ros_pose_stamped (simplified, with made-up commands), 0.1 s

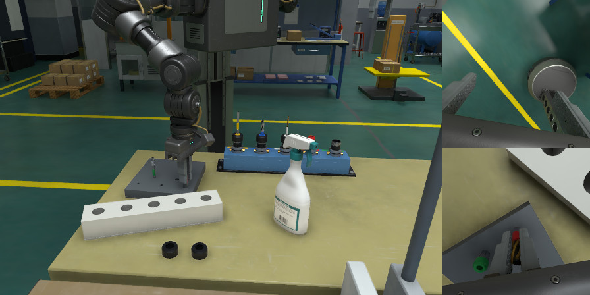R 463 -499 56, 0 0 -100, 43 -90 0, 11. L 375 510 441, 0 0 -100, 0 -100 0, 110. Base. Camera 1182 -933 503, -73 56 -39, 61 79 0
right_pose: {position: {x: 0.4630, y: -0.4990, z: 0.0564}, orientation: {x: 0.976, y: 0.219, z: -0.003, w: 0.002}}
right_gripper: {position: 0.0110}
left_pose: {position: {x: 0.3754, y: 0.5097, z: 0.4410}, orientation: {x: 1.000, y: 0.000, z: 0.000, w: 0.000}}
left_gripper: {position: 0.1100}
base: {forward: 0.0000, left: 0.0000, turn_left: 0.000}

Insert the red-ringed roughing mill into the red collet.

right_pose: {position: {x: 0.4631, y: -0.4990, z: 0.0762}, orientation: {x: 0.976, y: 0.219, z: -0.002, w: 0.002}}
right_gripper: {position: 0.0003}
left_pose: {position: {x: 0.3754, y: 0.5098, z: 0.4410}, orientation: {x: 1.000, y: 0.000, z: 0.000, w: 0.000}}
base: {forward: -0.0003, left: 0.0000, turn_left: 0.000}
